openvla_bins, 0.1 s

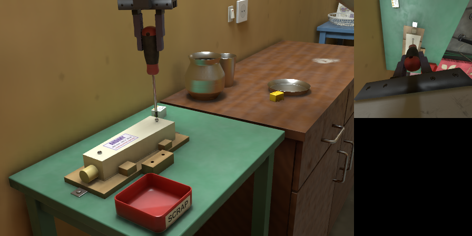R -55 -154 796, 4 92 39, 97 5 -22, 31. Base. Camera 1179, -3 -92 -39

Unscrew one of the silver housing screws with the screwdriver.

127 128 129 129 169 145 50 128 128 128
